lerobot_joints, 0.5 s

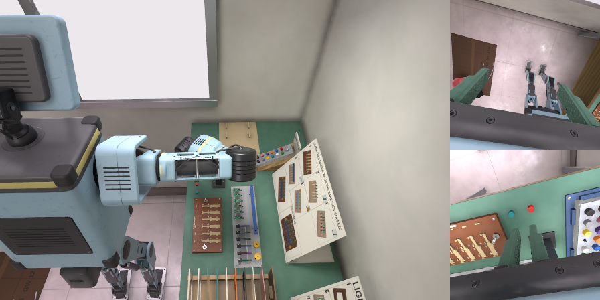R joints 62 91 -92 136 -124 69 143, 216 -413 88, 1 -11 -99, 100 1 1, 16. L joints -18 146 38 97 137 -82 36, 417 261 475, 0 0 -100, 0 -100 0, 110. Torso joints 514. Base. Camera -497 -524 1146, 63 -1 -77, -2 -100 0
{"right_j1.pos": 62.5, "right_j2.pos": 91.3, "right_j3.pos": -92.0, "right_j4.pos": 136.2, "right_j5.pos": -123.6, "right_j6.pos": 69.0, "right_j7.pos": 143.1, "right_grip.pos": 14, "left_j1.pos": -18.1, "left_j2.pos": 145.7, "left_j3.pos": 38.3, "left_j4.pos": 97.2, "left_j5.pos": 137.4, "left_j6.pos": -82.4, "left_j7.pos": 35.7, "left_grip.pos": 100, "t1.pos": 513.9, "forward.pos": 0.0, "left.pos": 0.0, "turn_left.pos": 0.0}

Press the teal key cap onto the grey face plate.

{"right_j1.pos": 56.6, "right_j2.pos": 92.7, "right_j3.pos": -97.0, "right_j4.pos": 132.7, "right_j5.pos": -126.8, "right_j6.pos": 54.9, "right_j7.pos": 141.6, "right_grip.pos": 14, "left_j1.pos": -18.0, "left_j2.pos": 145.6, "left_j3.pos": 38.2, "left_j4.pos": 97.3, "left_j5.pos": 137.4, "left_j6.pos": -82.4, "left_j7.pos": 35.8, "left_grip.pos": 100, "t1.pos": 513.9, "forward.pos": 0.0, "left.pos": 0.0, "turn_left.pos": 0.0}
